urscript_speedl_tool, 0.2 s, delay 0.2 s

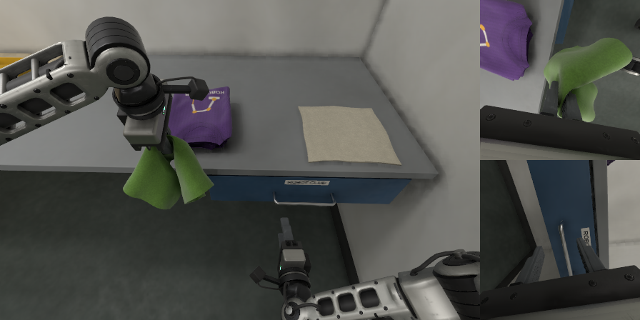R 118 597 271, -1 22 97, 0 -97 22, 55. L -145 326 326, 0 97 24, 0 24 -97, 8. Base. Head 0 49. Camera 1302, 0 75 66, 100 0 0

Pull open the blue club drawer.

speedl(in_tool([0.000, 0.000, 0.000, 0.00, 0.00, 0.00]), a=5) # right
rq_move(127) # right
speedl(in_tool([0.000, 0.000, 0.000, 0.00, 0.00, 0.00]), a=5) # left
rq_move(253) # left
set_base([0.000, 0.000, 0.00])
set_head([0.00, 0.00])
